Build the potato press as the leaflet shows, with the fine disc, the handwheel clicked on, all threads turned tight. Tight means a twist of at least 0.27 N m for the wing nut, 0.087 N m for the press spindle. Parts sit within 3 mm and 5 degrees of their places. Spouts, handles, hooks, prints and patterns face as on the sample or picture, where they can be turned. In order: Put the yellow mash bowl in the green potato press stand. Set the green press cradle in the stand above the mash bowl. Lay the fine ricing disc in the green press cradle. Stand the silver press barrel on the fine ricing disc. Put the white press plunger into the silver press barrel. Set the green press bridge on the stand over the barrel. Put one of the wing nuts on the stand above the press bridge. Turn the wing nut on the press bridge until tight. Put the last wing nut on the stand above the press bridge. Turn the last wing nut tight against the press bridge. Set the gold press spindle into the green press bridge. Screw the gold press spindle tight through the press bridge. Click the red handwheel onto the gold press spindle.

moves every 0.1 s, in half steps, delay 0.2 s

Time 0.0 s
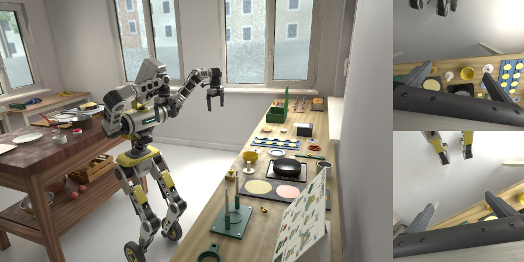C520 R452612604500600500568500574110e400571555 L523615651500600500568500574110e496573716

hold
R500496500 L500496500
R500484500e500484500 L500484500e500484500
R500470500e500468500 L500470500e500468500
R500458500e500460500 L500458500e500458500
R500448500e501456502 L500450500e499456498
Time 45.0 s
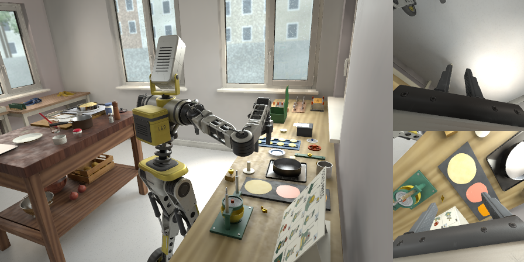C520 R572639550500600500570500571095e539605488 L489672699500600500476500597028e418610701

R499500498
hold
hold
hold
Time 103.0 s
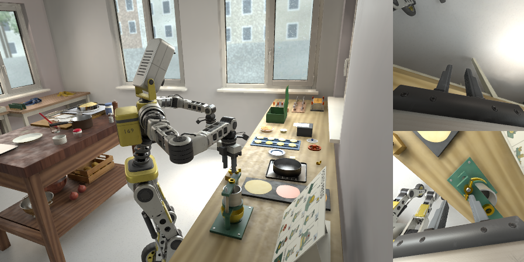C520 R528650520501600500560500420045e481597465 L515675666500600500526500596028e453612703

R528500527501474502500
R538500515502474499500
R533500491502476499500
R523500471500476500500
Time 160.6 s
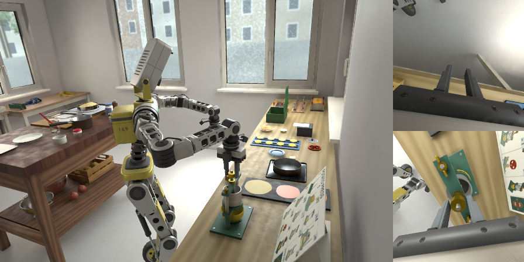C520 R529647500500600501587500451036e466600465 L520675657500600500539500592028e464612702

R500500500498390501500
R500500500498390501500
R500500500500406500464
R500500500500484500500
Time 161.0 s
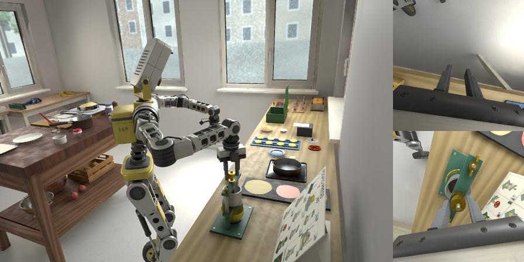C520 R529647500501600500595499532036e466599465 L520675657500600500539500592028e464612702

R500500500500566500500
R500500500500602500500
R500500500500610500500
R500502500502610499500
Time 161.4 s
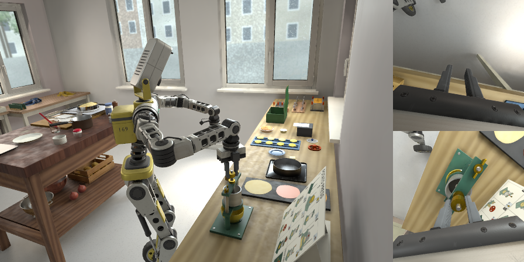C520 R529647500501600500596499526029e466600465 L520675657500600500539500592028e464612702

R500502500502610499500
R500502500502610499500
R500502500502610499500
R500502500502610499500e499494498
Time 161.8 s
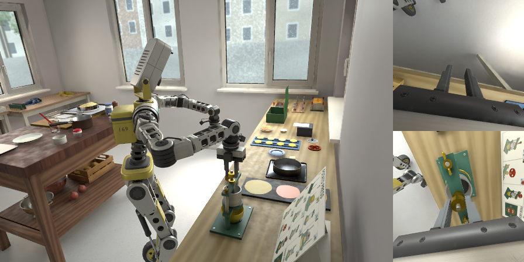C520 R529647500501600500584499446029e466600465 L520675657500600500539500592028e464612702

R500502500502610499500
R500502500502610499500
R500502500502608499500
R500502500504608499500
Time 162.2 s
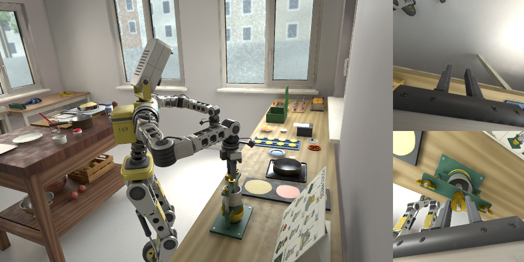C520 R529647500500600499516499401029e466600465 L520675657500600500539500592028e464612702

R500502500504610499500
R502502499504610499500
R502502499502610499500
R502502499501610497500
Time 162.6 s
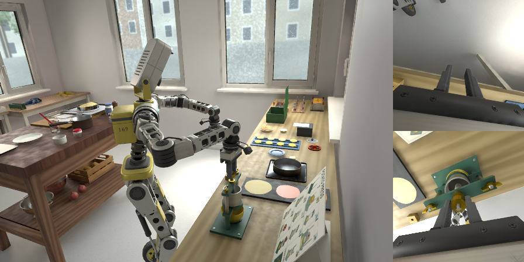C520 R529647500500600500438500422029e466600465 L520675657500600500539500592028e464612702

R500502500501610497500
R500502500501610497500e494492496
R502502499501610497500
R502502499501610497500
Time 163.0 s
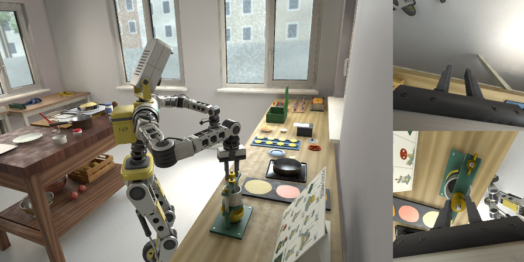C520 R529648500500600500400500494029e466600465 L520675657500600500539500592028e464612702

R502502499501602497500
R500502500501564497500
hold
hold
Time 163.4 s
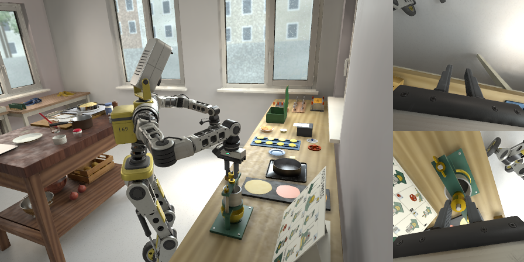C520 R529648500500600500424500565029e466600465 L520675657500600500539500592028e464612702

hold
R502500499501452497510
R502500499501406497507
R500502500499392498500
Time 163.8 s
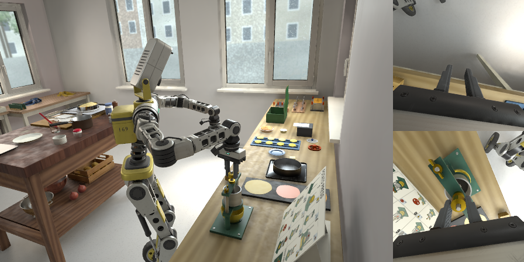C520 R529648500500600500424499565029e466600465 L520675657500600500539500592028e464612702

R500500500499390498500
R501500502499390498500
R500500500499390498500
R500500500499390498500
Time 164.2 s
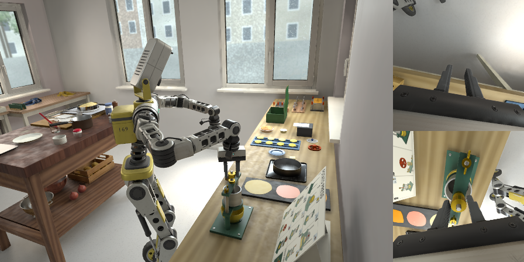C520 R529648500500600500401500488036e466600465 L520675657500600500539500592028e464612702

R500500500500390500500
R500500500500390500500
R500500500500390500500e499492498
R500500500499390498500
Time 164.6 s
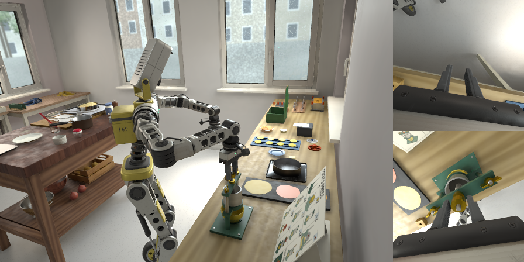C520 R529648500501600501443501418036e466600465 L520675657500600500539500592028e464612702

R500498500499392498500
R500500500498392501500
R500500500498390501500
R500500500500390500500
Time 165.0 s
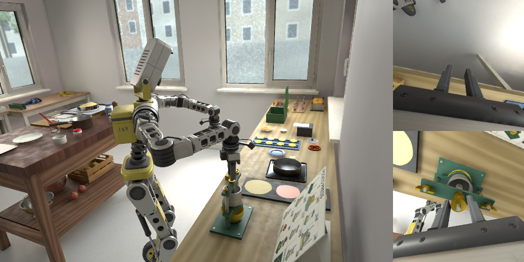C520 R529648500501600500522500402036e465599465 L520675657500600500539500592028e464612702

R500500500499390498500
R500500500499390498500
R500500500500390500500
R500500500500390500500
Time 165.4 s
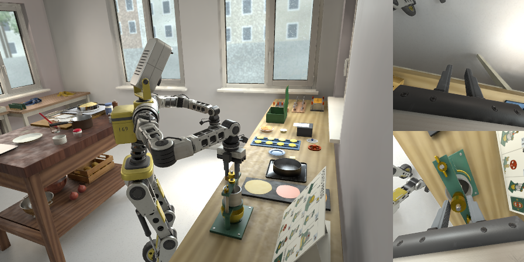C520 R529648500501600500587499451036e466600465 L520675657500600500539500592028e464612702

R500500500500406500464
R500500500500484500500
R500500500500566500500
R500500500500602500500
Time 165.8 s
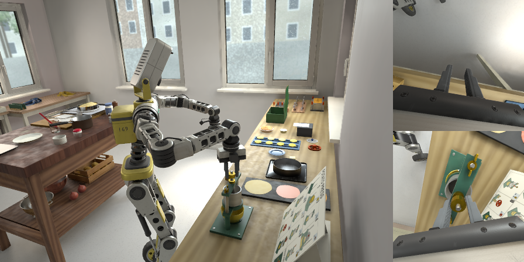C520 R529648500501600501598499518029e466600465 L520675657500600500539500592028e464612702

R500500500500610500500e499494498
R500500500501610502500
R500500500503610501500
R500500500503610501500
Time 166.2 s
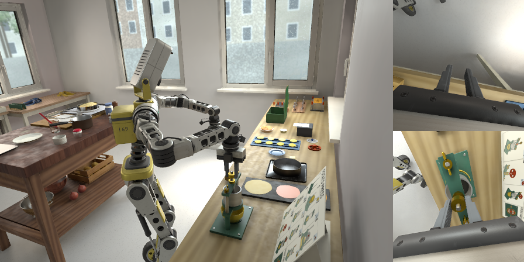C520 R529648500501600500584499446029e466600465 L520675657500600500539500592028e464612702

R500500500503610501500
R500500500503610501500
R500500500503610501500
R500500500504610499500
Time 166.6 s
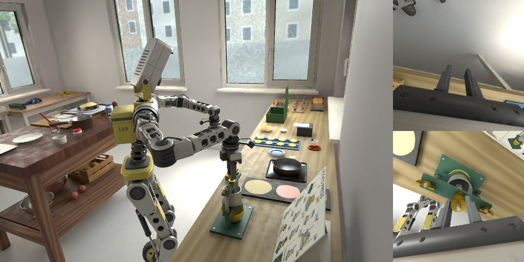C520 R529648500501600499516499401029e466600465 L520675657500600500539500592028e464612702

R500500500504610499500
R500500500504610499500
R501500502504610499500
R501500502504610499500e497492497
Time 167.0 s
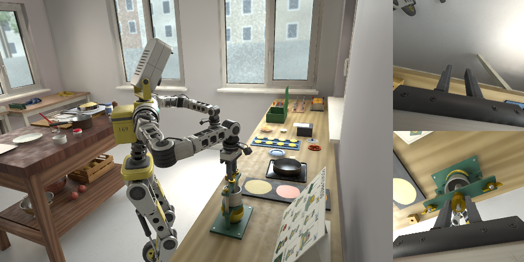C520 R529648500500600499437499422029e466600465 L520675657500600500539500592028e464612702

R500500500504608499500
R500500500503608497500
R500500500503610497500
R502500499503610497500
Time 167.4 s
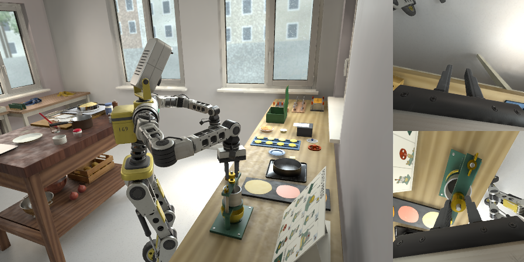C520 R529648500500600499400500494029e466600465 L520675657500600500539500592028e464612702

R502500499501602497500
R502500499501564497500
R502500499501522497500
hold
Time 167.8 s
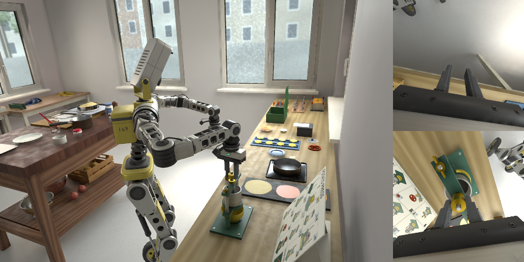C520 R529648500499600500424500565029e466600465 L520675657500600500539500592028e464612702

hold
R500500500501454497510
R500500500501406497507
R502500499501392497500
